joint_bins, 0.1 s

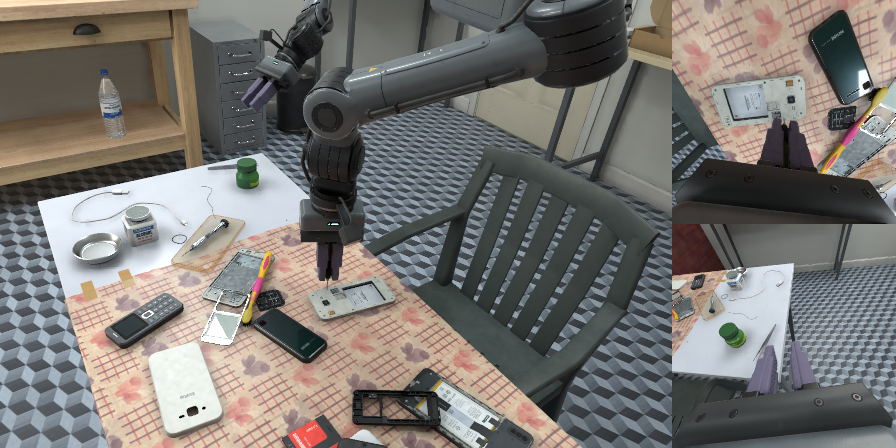R joints 57 77 -107 126 16 -31 -111, 454 -264 120, 77 28 -57, 35 -94 0, 22. L joints 80 45 -106 87 -66 -6 24, 499 298 49, 1 0 -100, 95 -32 1, 10. Torso joints 409. Base. Camera 782 882 579, -37 -74 -56, -91 41 5

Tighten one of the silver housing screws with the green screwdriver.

128 128 128 128 128 128 128 60 131 127 122 129 131 130 84 0 128 128 128 128
